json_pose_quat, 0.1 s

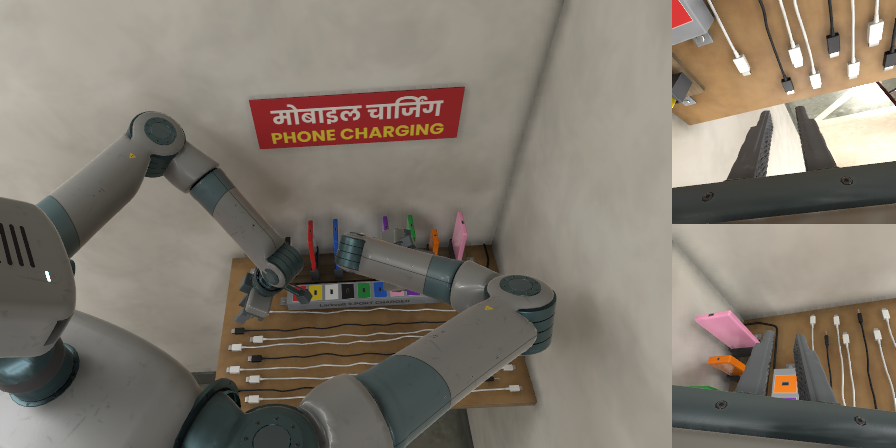R 665 -309 1032, 53 -60 -60, -85 -34 -41, 26. L 439 108 947, -8 50 -86, -97 -24 -4, 30. Base. Camera -13 -384 1962, 59 29 -76, 38 -92 -6
{"right": {"position": [0.665, -0.309, 1.032], "rotation": [0.068, 0.689, -0.571, 0.441], "gripper": 0.026}, "left": {"position": [0.439, 0.108, 0.947], "rotation": [0.179, -0.763, 0.590, 0.193], "gripper": 0.030}, "base": [0.000, 0.000, 0.000]}

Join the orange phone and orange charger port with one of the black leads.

{"right": {"position": [0.660, -0.345, 0.974], "rotation": [0.144, 0.699, -0.527, 0.462]}, "left": {"position": [0.437, 0.112, 0.928], "rotation": [0.184, -0.772, 0.562, 0.231]}}
